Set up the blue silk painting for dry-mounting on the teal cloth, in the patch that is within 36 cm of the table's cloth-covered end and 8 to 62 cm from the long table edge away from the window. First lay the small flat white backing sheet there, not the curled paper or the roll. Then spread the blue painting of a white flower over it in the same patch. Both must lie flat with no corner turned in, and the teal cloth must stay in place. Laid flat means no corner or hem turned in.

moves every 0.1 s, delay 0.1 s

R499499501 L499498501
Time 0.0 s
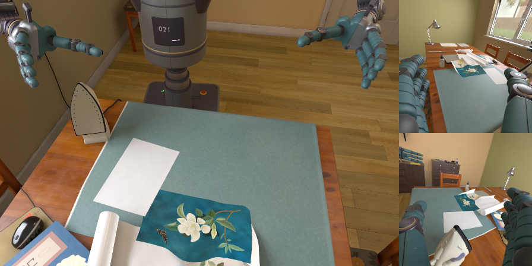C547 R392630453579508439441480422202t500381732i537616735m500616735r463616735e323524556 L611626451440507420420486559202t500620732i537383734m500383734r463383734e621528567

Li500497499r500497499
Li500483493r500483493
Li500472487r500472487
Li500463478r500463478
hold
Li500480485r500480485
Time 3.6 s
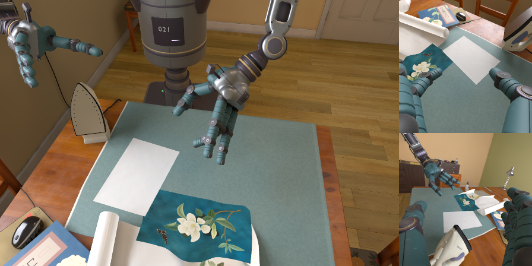C547 R392630452579508439441480422202t500381732i537616735m500616735r463616735e323524556 L491667415429562467456498590125t500578732i537344714m500425735r463344714e574524511

L450520485503504491500i500496496r500496497e443508470
L452522484503504491500i500496496e440511472
L453523485503503490500i500494495
L458529486503502490500r500494494
L461533487502501489500r500494494
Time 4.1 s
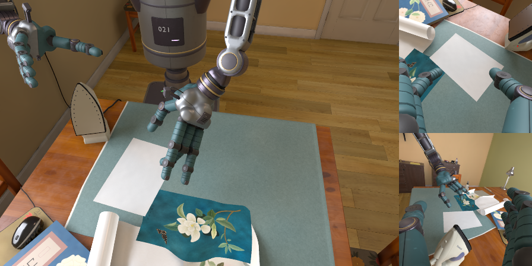C547 R392631452579508439441480422202t500381732i537616735m500616735r463616735e323524556 L466680407436573478464497593125t500578732i537347716m500425735r463342713e545529496

L469534489502500490500i500494494r500494494
R502498501 L475530491501499491500i500494494r500493494
L485522494500499493500
L491513497499499496500i500488489
L498504499499499498500r500497497
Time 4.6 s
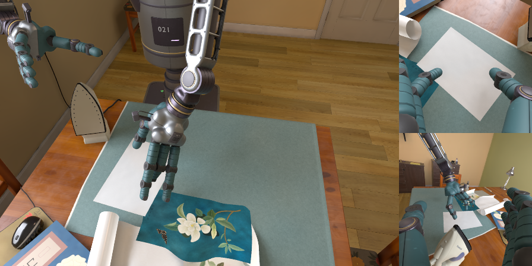C547 R392631452579508439441480422202t500381732i537616735m500616735r463616735e323524556 L453696402446582482465498594125t500578732i537345715m500425735r463338709e519539489

L501500501i500489490
Li500494494
Li500495495r500496496
Li500497497
R501498501 L501498501
L502497502
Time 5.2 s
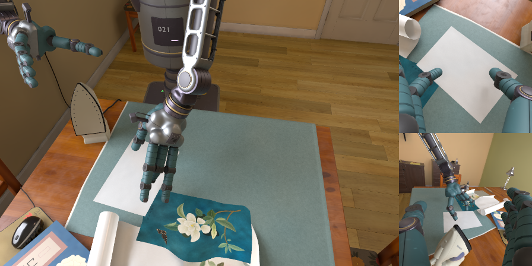C547 R392631453579508439441480422202t500381732i537616735m500616735r463616735e323524556 L452697402447583481465499594125t500578732i537340710m500425735r463339710e517540489

hold
hold
L501498501
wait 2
L500503502500500499500
L499510502501500497500
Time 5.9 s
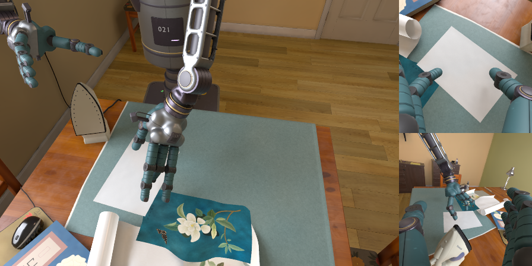C547 R392631453579508439441480422202t500381732i537616735m500616735r463616735e323524556 L452696402447583481465499594125t500578732i537340710m500425735r463339710e517539489

L497519502501499495500
L496523501501499495500
L497521502500499496500
L500515501i500496496
L500506501
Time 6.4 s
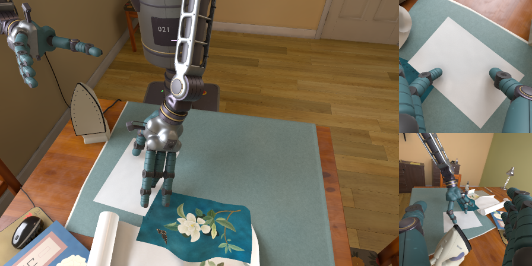C547 R392631452579508439441481422202t500381732i537616735m500616735r463616735e323524556 L451706403453586483464499593125t500578732i537340710m500425735r463339710e509545488

R502498501
L501502501501500500500i500496496m500499500
Lm500499500
L501502502i500496496
R501498501 Lt500497500i500494494m500503501r500497497
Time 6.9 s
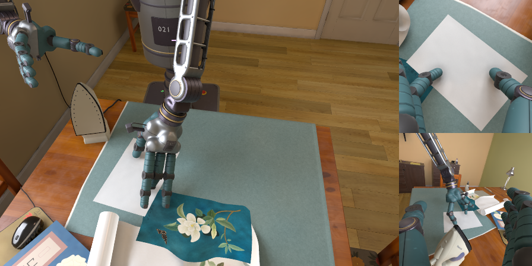C547 R392631453579508439441480422202t500381732i537616735m500616735r463616735e323524556 L451707402453587482464500593124t500579732i537342712m500426734r463339710e509546488

Lt500492500m500509501
Lt500488500m500513500
hold
Lt500489500m500512500
Lt500489500m500512500
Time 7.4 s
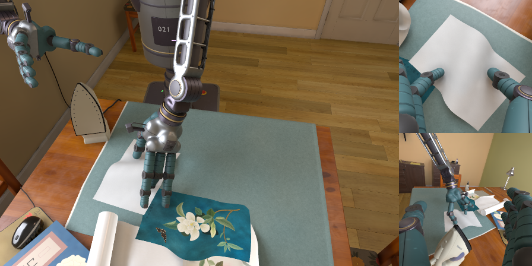C547 R392631453579508439441480422202t500381732i537616735m500616735r463616735e323524556 L451707402453587482463500593111t500572732i537343713m500432734r463341711e509546488

Lt500489500m500504501
L500502502t500488500m500499500
Lt500488500
Lt500488500
Lt500488500
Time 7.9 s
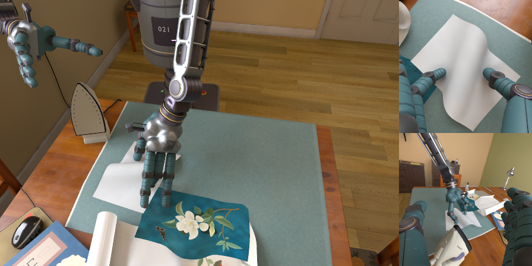C547 R392630453579508439441480422202t500381732i537616735m500616735r463616735e323524556 L451707403453587482463500593097t500560732i537343713m500435734r463341711e509546488

Lt500488500
Lt500487500
Lt500498499i500493494m500504500
Lt500496499i500497497m500511500r500499499
Lt500493498i500503502m500517499r500504503
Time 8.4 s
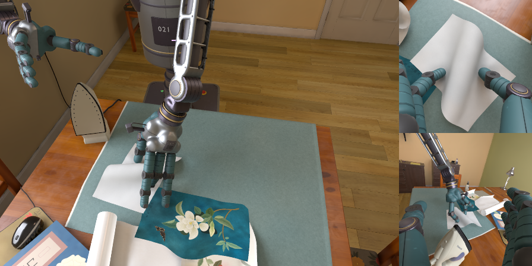C547 R392630453579508439441480422202t500381732i537616735m500616735r463616735e323524556 L451707403453587483463499593086t500549732i537342712m500435734r463341711e509546488

Lt500491498i500511509m500516499r500509507
Lt500490498i500510508m500514499r500510507
Lt500490499i500510508m500511499r500509506
Lt500490499i500510507m500509499r500508506
L500502503t500490499i500509506m500508499
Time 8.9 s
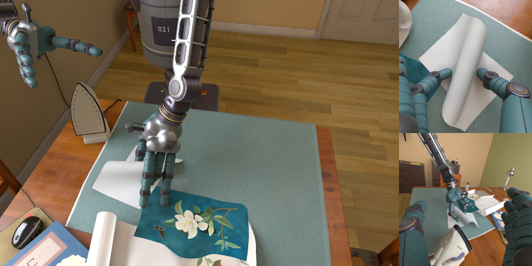C547 R392630453579508439441480422202t500381732i537616735m500616735r463616735e323524556 L451707402454587481463501593060t500542730i537350719m500454733r463352719e509545488

Lt500491499i500505503m500507499r500504503
Lt500492499i500505503m500507499r500505503
Lt500492500i500505503m500506500
L500501502t500493500i500506503m500506500
L500501503t500493500m500505500
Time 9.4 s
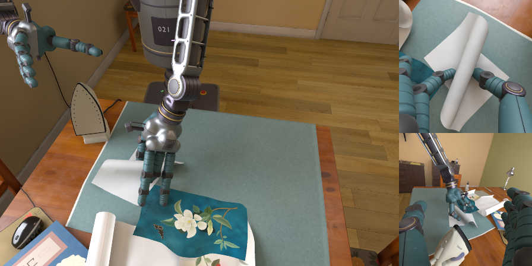C547 R392631453579508439441480422202t500381732i537616735m500616735r463616735e323524556 L451707402455587480463502593037t500530729i537361726m500465732r463355722e509545488

Lt500494499i500504502m500506499
L500501504t500494499i500505502m500506499
Lt500494499i500505503m500505499
L499500504i500505502m500504500
Lt500495500i500504502m500504500
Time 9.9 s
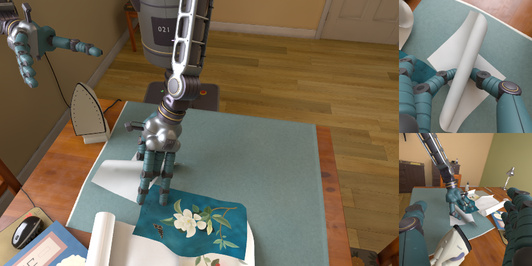C547 R392631453579508439441480422202t500381732i537616735m500616735r463616735e323524556 L451707402455587480463503593021t500522729i537369730m500472731r463357723e509544488

L500498503t500497501m500502501
L500496503t500499501i500503501m500499501
L500493503t500500501i500501500r500499499
L500490503t500501501i500496497m500497501r500495497
L501489502t500501501i500489494m500497501r500490493
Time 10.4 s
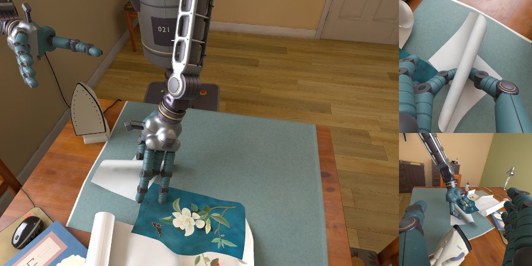C547 R392631452579508439441480422202t500381732i537616735m500616735r463616735e323524556 L451705402454587481463501593016t500518730i537374732m500474732r463361726e509543488

L501490501t500501501i500485492m500497501r500486490
Lt500501501i500484491m500497501r500489492
Lt500501501i500486492r500494495
L501498500i500488492m500498501r500496496
Li500491494r500495496
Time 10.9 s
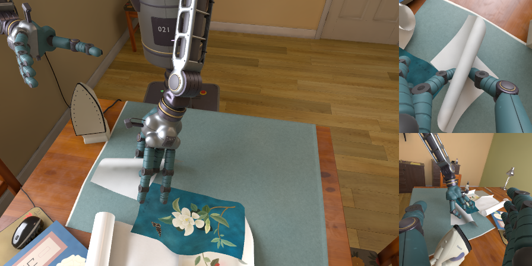C547 R392631453579508439441480422202t500381732i537616735m500616735r463616735e323524556 L451702403454587482464500593022t500520731i537355721m500470733r463347717e509541489

Li500493495r500496497
Li500494496r500497498
Li500496497r500499499
Li500498498
Li500497497r500498498
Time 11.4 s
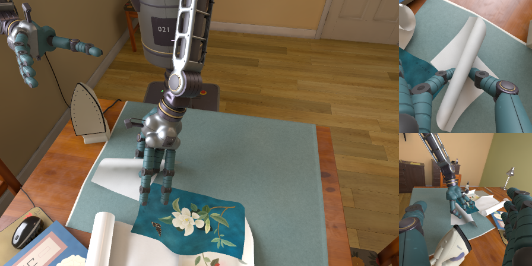C547 R392631453579508439441480422202t500381732i537616735m500616735r463616735e323524556 L451702402453587482464499593023t500520731i537342712m500469734r463343713e509541489

L501498502
L504498504500498500500
L509498507499496500500i500493494r500499499
L518497514499491500500e514488503
L527496522500486500500
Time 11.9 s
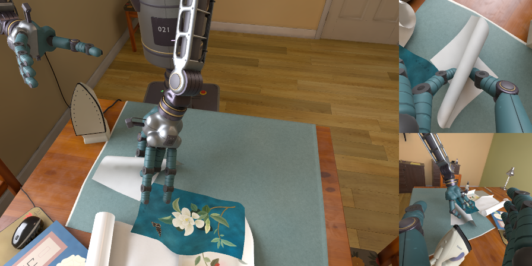C547 R392631452579508439441480422202t500381732i537616735m500616735r463616735e323524556 L452702403454587481461500592023t500520731i537344714m500469734r463341711e510540489

L533496528500483500500
L535497529500482501500
R502498501 L533498527501484501500
L529499523501487501500
L524499520501489501500
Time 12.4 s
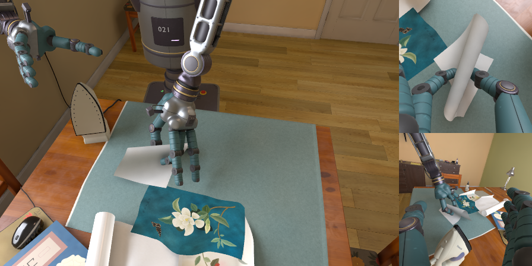C547 R392630453579508439441480421202t500381732i537616735m500616735r463616735e323524556 L468701415463587467436502577023t500520731i537341711m500469734r463340710e536532493

L526501522501487501500e550515510
L530500524501484502500e548514513
L533500524500482502500e547515515
L535500522500481501500e542517515
R501498501 L534500518500481501500
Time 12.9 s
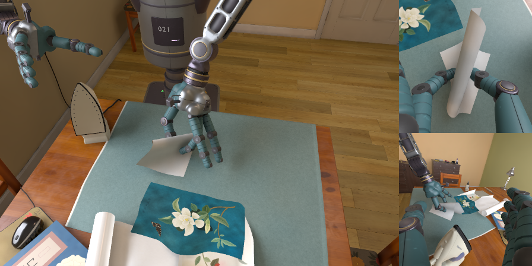C547 R392631453579508439441480421202t500381732i537616735m500616735r463616735e323524556 L483700426473587458418502557023t500520731i537341711m500469734r463340710e565538501

L534501516501481501500
L534502513500481501500
L533502511500481501500
L533503509500481500500
L533504507500481500500e511512504
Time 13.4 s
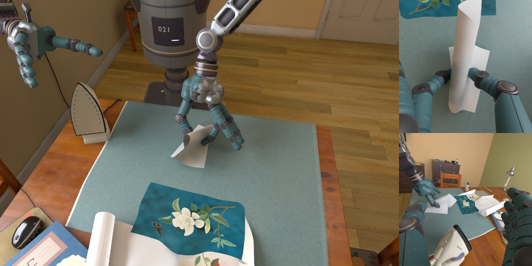C547 R392631453579508439441480421202t500381732i537616735m500616735r463616735e323524556 L500700433488586451403501526023t500520731i537341711m500469734r463340710e581544508

L532504505500481500500e509513503
L533504503500480500500e505512501
L533504502500480499500e504511500
L532503500500480499500
L531503500500480500500
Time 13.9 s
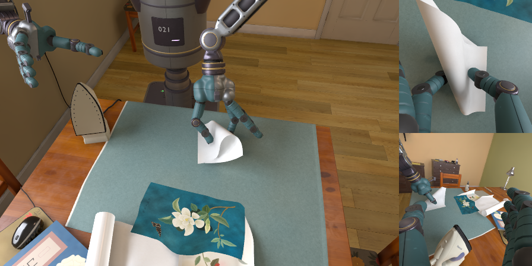C547 R392631453579508439441480422202t500381732i537616735m500616735r463616735e323524556 L518702436505587450400501492023t500520731i537341711m500469734r463340710e586549510

L532503500500481500500
L532503500500481499500
L531503500500481499500
L525502500500484499500e499511497
L518501500500489499500
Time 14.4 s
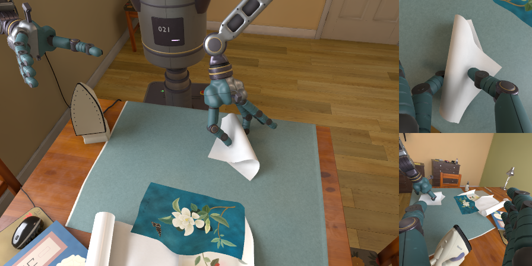C547 R392630453579508439441480422202t500381732i537616735m500616735r463616735e323524556 L534704435521587456409501458023t500520731i537341711m500469734r463340710e588551511

L510499500500494499500
hold
L501499501
hold
hold
